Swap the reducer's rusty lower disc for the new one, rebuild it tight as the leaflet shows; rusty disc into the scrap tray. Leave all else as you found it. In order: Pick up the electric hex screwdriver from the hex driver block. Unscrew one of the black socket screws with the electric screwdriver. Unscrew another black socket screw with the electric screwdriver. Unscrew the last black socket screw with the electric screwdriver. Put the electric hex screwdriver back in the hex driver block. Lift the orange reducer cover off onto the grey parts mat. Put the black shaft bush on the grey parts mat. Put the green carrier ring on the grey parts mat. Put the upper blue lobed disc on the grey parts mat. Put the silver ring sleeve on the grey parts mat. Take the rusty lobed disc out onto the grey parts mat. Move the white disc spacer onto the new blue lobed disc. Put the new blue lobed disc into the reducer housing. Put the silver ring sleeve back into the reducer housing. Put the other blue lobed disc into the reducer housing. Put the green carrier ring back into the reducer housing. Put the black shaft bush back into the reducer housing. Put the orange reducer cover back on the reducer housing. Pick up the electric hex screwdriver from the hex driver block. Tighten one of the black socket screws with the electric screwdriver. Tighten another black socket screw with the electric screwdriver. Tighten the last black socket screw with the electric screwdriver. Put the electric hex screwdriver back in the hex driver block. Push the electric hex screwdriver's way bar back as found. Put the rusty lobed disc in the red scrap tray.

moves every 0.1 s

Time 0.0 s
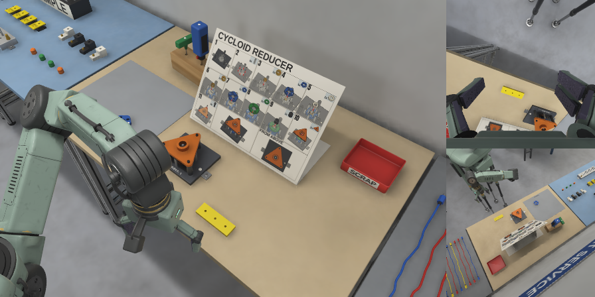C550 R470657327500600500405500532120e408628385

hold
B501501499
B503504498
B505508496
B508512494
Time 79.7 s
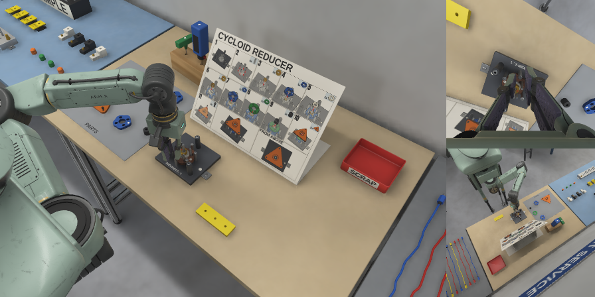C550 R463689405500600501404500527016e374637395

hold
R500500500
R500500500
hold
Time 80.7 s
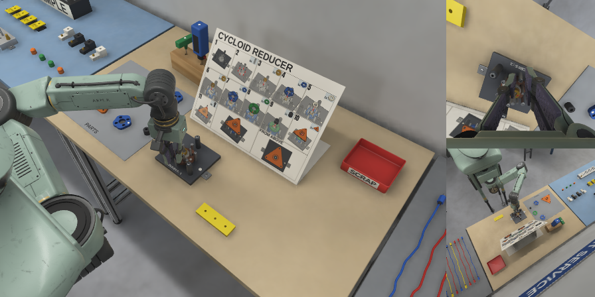C550 R463692405500600500404500527016e373638396

R500507500
hold
R500501500
R500500500500500500484
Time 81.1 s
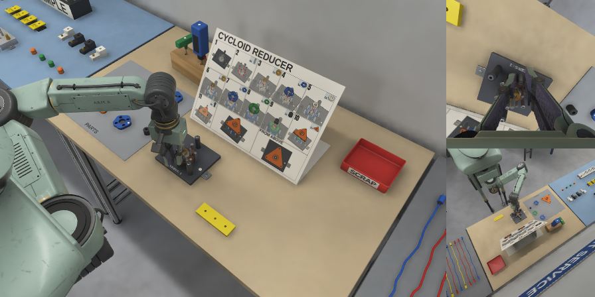C550 R463694405500600500404500527016e373639396

hold
hold
hold
hold
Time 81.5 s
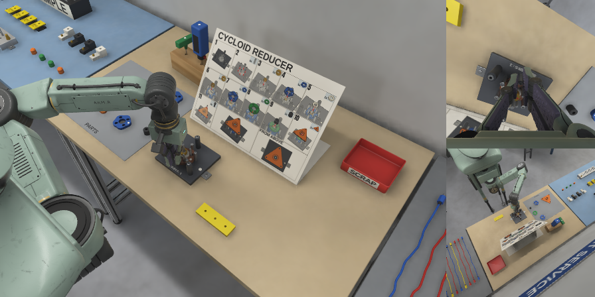C550 R463694405500600500404500527008e373639396

hold
hold
hold
R500493500
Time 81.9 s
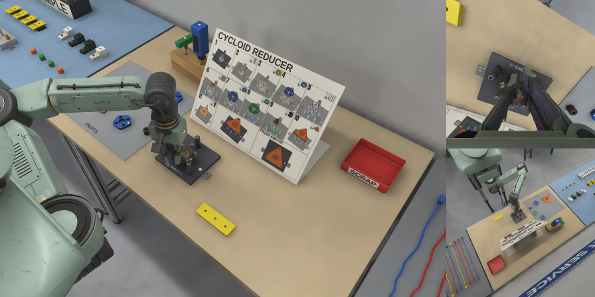C550 R463694405500600500404500527007e373639396

R500486500
R500477500
R499471501
R492467504e497487491
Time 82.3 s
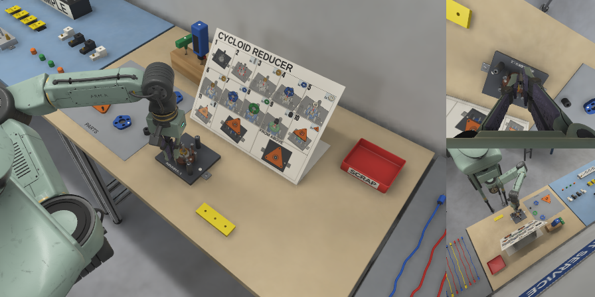C550 R463687405500600500404500527007e374636395

R484466510
R472475517
R463485523
R457493526e474512483
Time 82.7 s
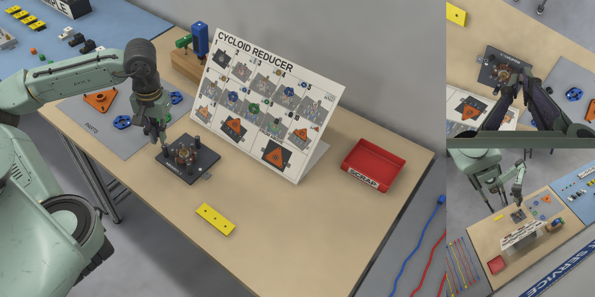C550 R453675412501600500404501527007e367635390

R456499527e476512483
R457506526e477515484
R460514524e480507481
R467526520e482503480
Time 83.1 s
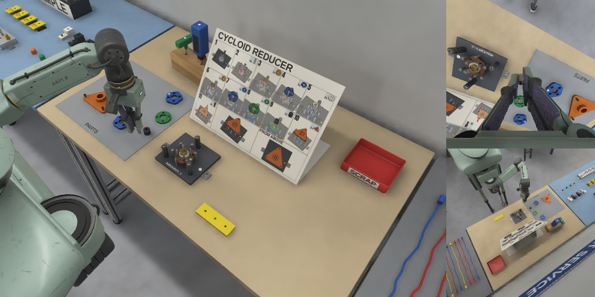C550 R435677422501600499404501527007e358640382

R476533515e486509487
R487530508e491513495
R495522504
R499511500
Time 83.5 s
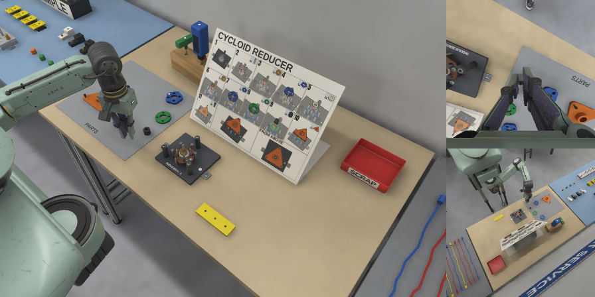C550 R428688426500600500404500527007e353644379

hold
hold
hold
R500507501
R500514500
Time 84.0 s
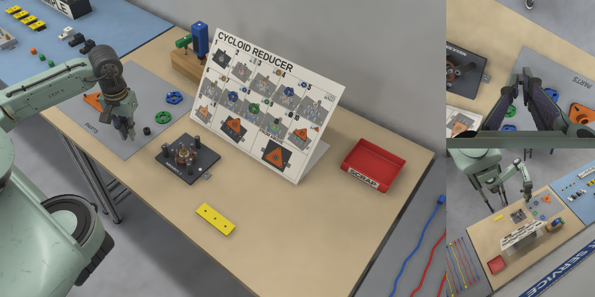C550 R428690426500600500404500527007e353645379

R500516500
R500513500
R500509500
R500505500
